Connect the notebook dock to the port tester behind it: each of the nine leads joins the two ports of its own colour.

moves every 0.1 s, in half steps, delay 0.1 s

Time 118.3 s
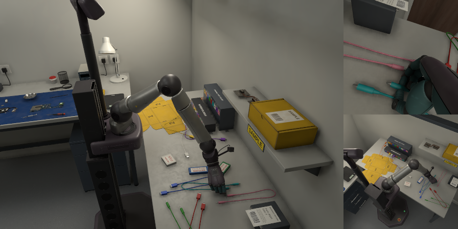C532 R557746461532595499495500400001t518533605i519555607m507543574r490540565l479539559e495622501

R497494499i502487492m500500497r500500497
R497488499t501515492m500500497r500500497l501500498
R497480499m500500497r500500497l501501498
R498474501t501511494i501490494m500500497r500500497l500501498
R498474501t501507497i501493497m500500497l500500498
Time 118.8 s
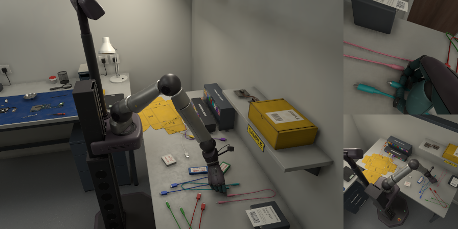C532 R556744461532595499495500400000t518536606i520555607m507543569r490540561l479540555e494621501

R498480501m500500497r500501497l500500498
Rm500500497l500501498
R497494499i500493496m500501498
hold
Rm500501499r499501499l500501499
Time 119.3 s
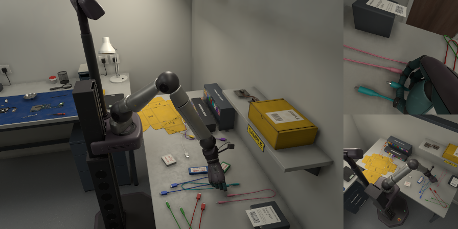C532 R557741461532595499495500400000t517535606i520555608m507544564r490541557l478541552e492619501

R498498501
hold
R497492502r500502499
R493482505
R487460506500498500500
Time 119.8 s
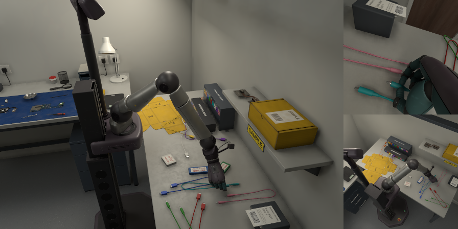C532 R556741461532595499495500400000t518535606i519555608m507545563r490542556l478542551e492619501

R481432511
R475404513
R466380518500498500500
R464366522500496500500
R463360530
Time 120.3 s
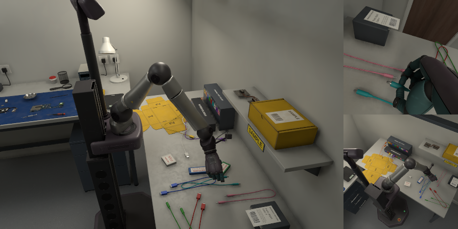C532 R552725463532595499496500400000t518535606i519555608m507545563r490543556l478542551e484609504

R461364539499496503500t500508496i501492495
R461370553499496503500t501510495i502490494
R460378569t501512494i502489493
R460384583501496502500t501513493i500488492
R461390592501496502500t503515491i498488492
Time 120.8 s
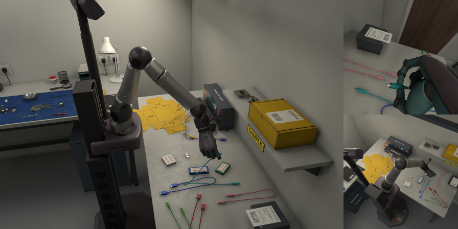C532 R545699472532595499498500400000t516536606i522555608m507545563r490543556l478542551e464594511

R461394599501494502500i500486491
R463402605i501486491
R462414611501496502500
R464436617501496502500
R462460625
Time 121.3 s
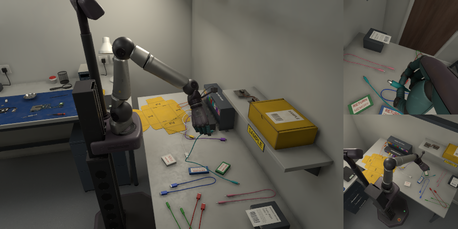C532 R538680492531595500501500400000t517536606i519555608m507545563r490543556l478542551e445586522

R465484633501496502500
R464500639499496503500
R464512641499496503500
R464520641
R466530637501496502500
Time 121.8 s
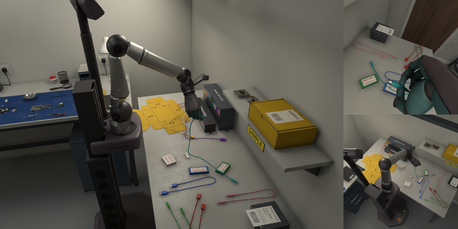C532 R531678519530595501504500400000t517536606i519555608m507545563r490543556l478542551e438585528

R467544632501496502500t502513493i503487491
R471560624501494502500t502514493i503486491
R473578616t501510495i502490493m500501499
R475592609t500506498i501493496
R475600605500496500500t500506497
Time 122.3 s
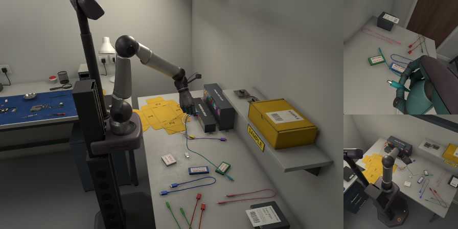C532 R525688544529596502506500400000t517536606i521555608m507545563r490543556l478542551e447586529

R476604604500496500500
R476606604501494502500e625556548
R483608599
R492610595501496502500
R504612587
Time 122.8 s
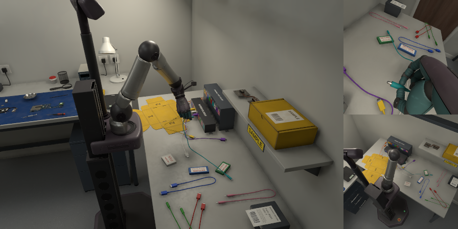C532 R522709565529596502509500400000t516535606i519555608m507546562r490543556l478542551e471595537

R518614580500496500500
R531612566t501508497i502492495
R543604555t501509496i502491494
R547588540503498501500t501511495i502489493
R548568528t502512494i502488492
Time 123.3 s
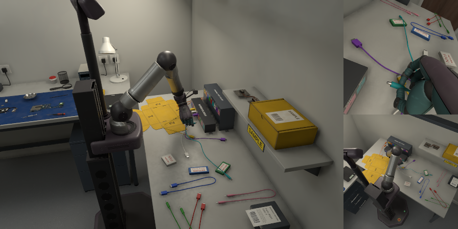C532 R527731579528596502511499401000t516535606i519555608m507546562r490543556l478542551e491612551

R540548516t502514493i502487491
R532530507500498500500t503515491i500486490
R521518502t502511494i501489493
Rt502506497i502493495
hold
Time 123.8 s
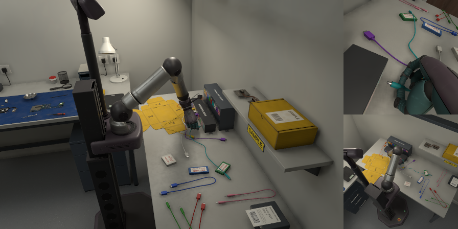C532 R534739583528596503512500401000t516536606i520555608m507546562r490543556l478542551e497622555

Ri500493496
hold
hold
hold
hold
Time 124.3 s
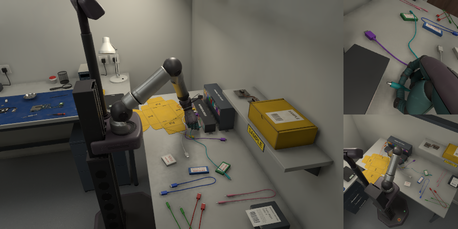C532 R534740583528596503512500401000t516535606i519555608m507546562r490543556l478542551e497623556

R498498497
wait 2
R505498497500504500500
R511496498500506500500
R515496497
R516498499
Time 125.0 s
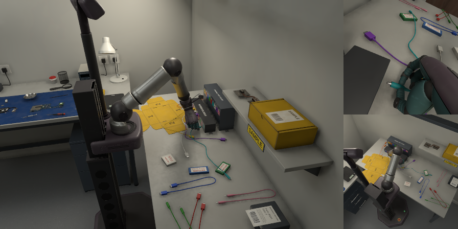C532 R535739582528596503510500401000t516535606i519555608m507546562r490543556l478542551e498623556

R516498499
R514498500
R512498499
R510498500
R509498499t502509496i501491494
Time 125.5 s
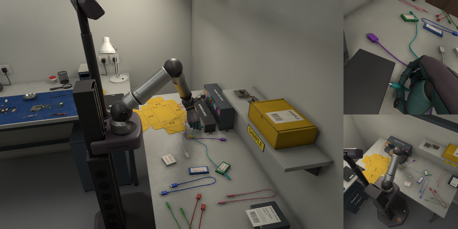C532 R538739583527596502509500400000t516535606i519555608m507546562r490543556l478542551e498624555

Rt502510495i501490493
Rt503512494i502489492
Rt503513493i503487491
Rt503514493i501486491
Rt504515492i501486490
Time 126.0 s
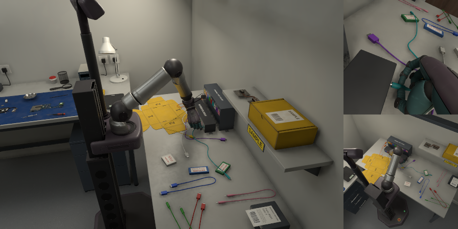C532 R538739583528596502509500400000t515536606i520555608m507546562r490543556l478542551e499624555

Rt505517490i503483488
R504498499t505520487i504481485
R507498500t505521487i504480485
R511498502
R514498503
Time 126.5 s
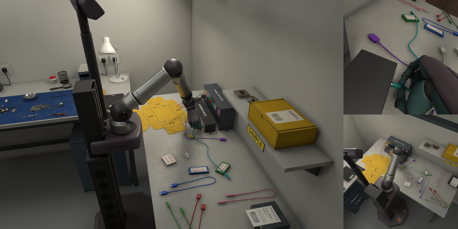C532 R538739583527596502510500400000t515536606i519555608m507546562r490543556l478542551e499624555

R517498503
R521496505
R521496505
R521496505
R515498504
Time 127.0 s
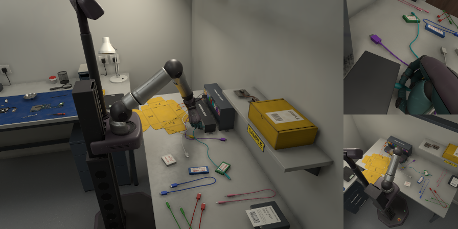C532 R540739583527596502509499400000t514537605i519555608m507546562r490543556l478542551e499625556

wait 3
R508498502
R504498499
R498498497
R494498495t505515491i503484490
Rt502506497i501494497
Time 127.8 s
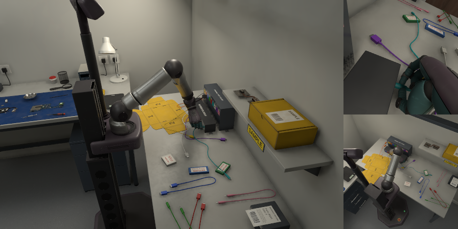C532 R540739583528596502509500400000t514537605i519555608m507546562r490543556l478542551e499625556

Rt499499500i500501500
Rt498497500i499503500
Rt499497500i499504500
hold
hold
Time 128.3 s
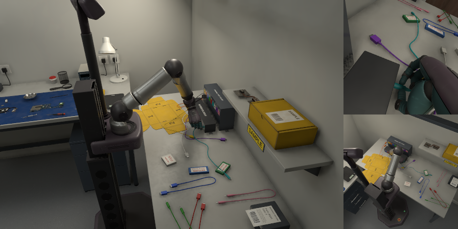C532 R540739583528596502509500400003t513534606i518558608m507546562r490543556l478542551e499625555

R496492498
R493482497
R485470496502498499500i500501500m500500501
R474460494501496497500t502501500m500499505r500499502l500500503
R454456490501492494500t503501501m500498507r500498506l501498505
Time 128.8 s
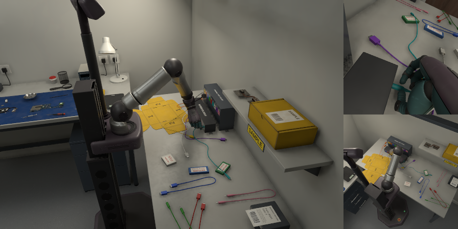C532 R539737583528596502510500400005t513533606i518560608m507546562r490543556l478542551e498623555

R440458487502488492500t503501501m500498507r500499504l501497506
R439466486503488493500t502500500m500499507r500499506l500499503
R449474489501490494500m500500502r500499505l500500502
R468484493t501500500m500500502r500499505l500500502
R482492495m500500502r500500502
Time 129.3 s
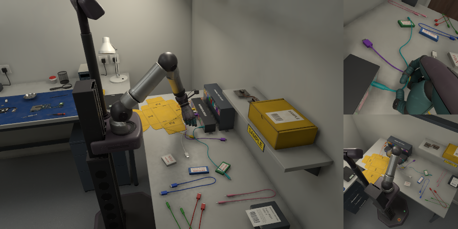C532 R530730581531595505516500401004t517533606i518560608m507543572r490541563l478540557e491614552

Rr500500501
Rl501500501
hold
Rl500499501
B500499500
B500491500
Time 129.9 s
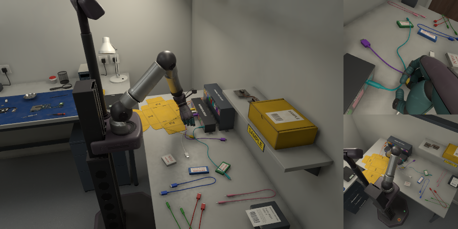C532 R528729581532595506517500401004t517533606i518560608m507543574r490540566l479539559e490613552

B501477500
B502461500
Rl501500500 B503449500
B503442500
B503441500
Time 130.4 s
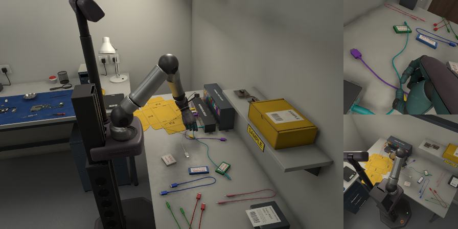C532 R531729564532595505517500401004t517533606i518560608m507543574r490540566l479539560e493612539

B503446500
B502458501
B501473501
hold
hold
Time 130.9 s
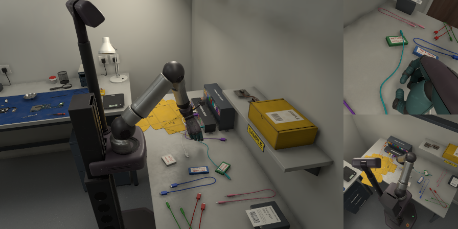C532 R536729543532595506517500402004t517533606i518560608m507543574r490540566l479539560e499613515

hold
hold
hold
hold
hold
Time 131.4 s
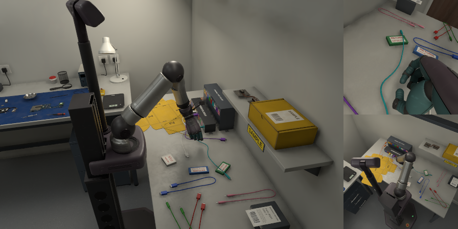C532 R536729544532595506517500402004t517533606i518560608m507543574r490540566l479539560e499613515

hold
hold
R500500493500496500500
R500500486500490500500t500499500i500501500
R504500473500480500500
R507500464500472500500
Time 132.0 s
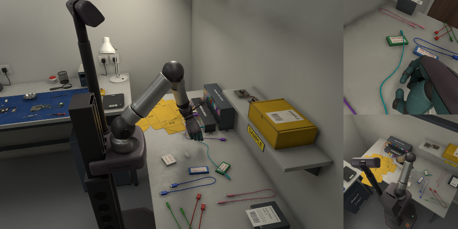C532 R536730543532595506519500402004t517533606i518561608m507543574r490540566l479539560e498612515

R509500453500462500500
R510502444502456499500t500498500i499501500
R510502437502450499500
R509502436500448500500i500502499
R509502436500448500500
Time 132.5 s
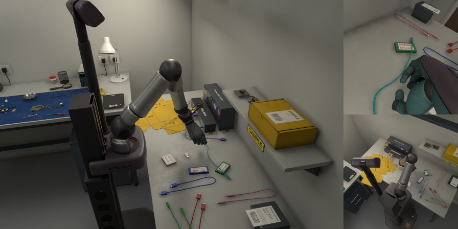C532 R538730535529595514542500409006t517531606i518562608m507543574r490540566l479539560e495607508

R509504436500448500500t500499500i500502500
R510504437500448500500
R510502437500448500500t500499500
R511502439500450500500
R510502440500450500500
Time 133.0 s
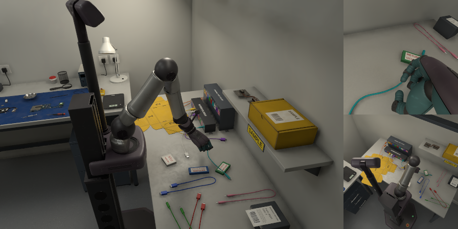C532 R540731523523595523571500430009t517530606i518564608m507543574r490540566l479539560e491603497

R510502440500450500500
R510502440500448500500
R511502439502448499500
R510502437502448499500
R510502437500448500500
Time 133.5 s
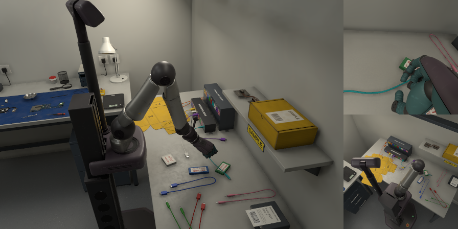C532 R542731512513595529591500458009t517530606i518564608m507543574r490540566l479539560e489601482

R511502439500448500500
R511500439500446500500
R511502439502446499500
R513500438502446499500
R513500438501448497500
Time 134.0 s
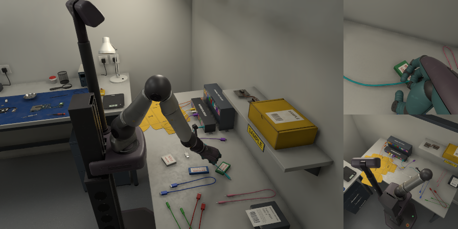C532 R544732501502595533600501492009t517530606i518564608m507543574r490540566l479539560e483606457

R515500437499448498500
R515500437499448498500
R515500437500448500500
R513500438502448499500e441624390
R511500439502448499500e456620414
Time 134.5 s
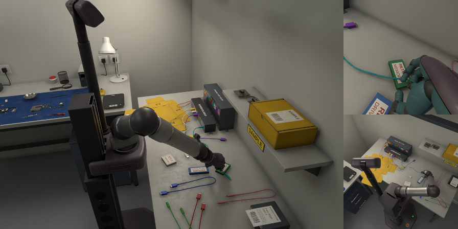C532 R547733489490595531596501528009t517530606i518564608m507543574r490540566l479539560e471625428

R511500439502448499500
R511502442502448499500
R511502442500448500500
R510502444500448500500
R510502444500448500500
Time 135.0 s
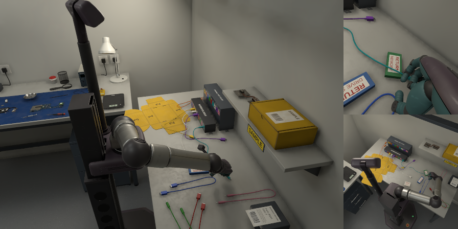C532 R549733477481595526581500559009t517530606i518564608m507543574r490540566l479539560e466646415

R511502446500448500500
R511504446500448500500
R511504446500450500500
R510504447500450500500
R510504447500448500500
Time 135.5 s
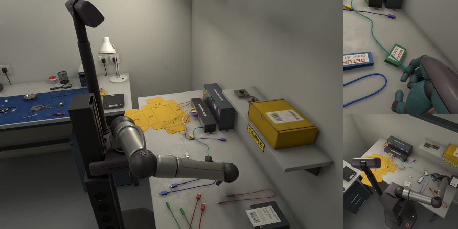C532 R552734465473595518556500583009t517530606i518564608m507543574r490540566l479539560e472657414

R510504447500448500500
R510506444498448501500e564536529
R510506444498448501500
R510506444498448501500
R509504446500448500500
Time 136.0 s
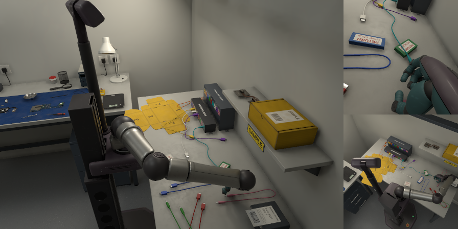C532 R554735454469595508524500597009t517530606i518564608m507543574r490540566l479539560e482664419

R508504451500452500500
R507504457500456500500
R506502467498466501500
R503502476498476501500
hold
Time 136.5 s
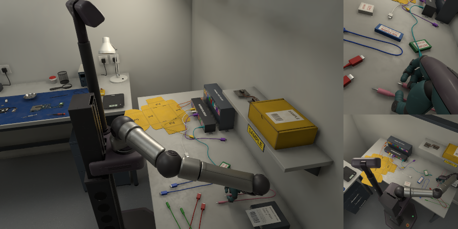C532 R556736444468595498492499600009t517530606i518564608m507543574r490540566l479539560e494668427

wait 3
R498498501
hold
R498498504
hold
hold
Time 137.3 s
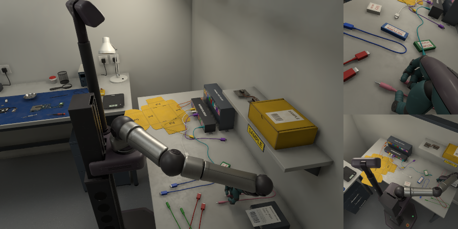C532 R556737442467594496487500599009t517530606i518564608m507543574r490540566l479539560e496668428

hold
hold
R491504501
R483512500500498500500
R470526499
R464534498
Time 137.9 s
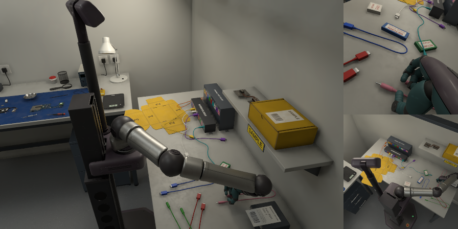C532 R555738442467594495486500599009t517530606i518564608m507543574r490540566l479539560e495668428

R470538499
R480536499
R490528500
R496520501
R497512502
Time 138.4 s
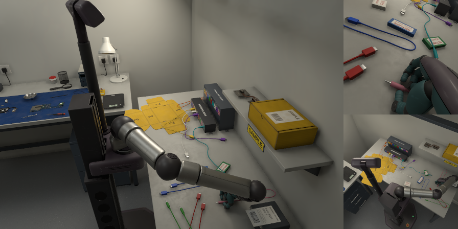C532 R551745441467594495486500599009t517530606i518564608m507543574r490540566l479539560e492670425

hold
R497504502
hold
Rt500505500i500495500
hold
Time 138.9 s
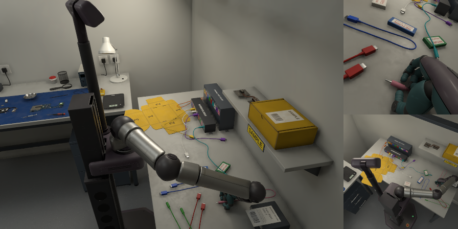C532 R551745441468595496486500599009t517530606i518564608m507543574r490540566l479539560e492671425

Ri500495500
Ri501495500
Ri501495500
Rt500499500i500499499
Rt501503498i501496497m500500499r500500499l500500499
